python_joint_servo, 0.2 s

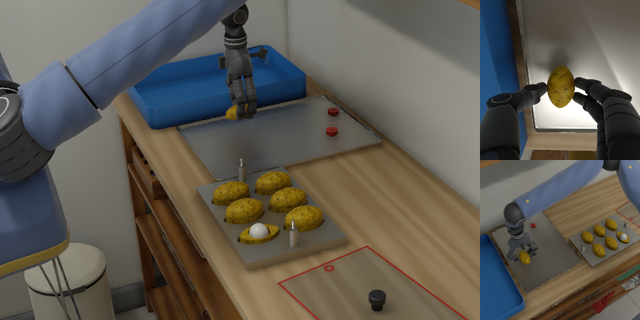R joints 117 6 -115 95 -66 24 -81, 746 128 67, 1 1 -100, -19 -98 -1, 46, tips 0 -34 176, 15 34 178, -15 35 178. Torso joints 537. Base. Camera -160 -1623 958, 40 79 -47, 87 -48 -6
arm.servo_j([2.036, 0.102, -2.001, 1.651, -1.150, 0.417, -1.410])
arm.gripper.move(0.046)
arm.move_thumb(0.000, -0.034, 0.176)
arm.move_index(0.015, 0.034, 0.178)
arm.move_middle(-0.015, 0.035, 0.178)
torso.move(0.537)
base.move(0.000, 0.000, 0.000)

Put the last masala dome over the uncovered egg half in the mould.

arm.servo_j([2.067, 0.165, -1.989, 1.724, -1.165, 0.422, -1.405])
arm.gripper.move(0.031)
arm.move_thumb(0.000, -0.030, 0.175)
arm.move_index(0.015, 0.030, 0.177)
arm.move_middle(-0.015, 0.031, 0.177)
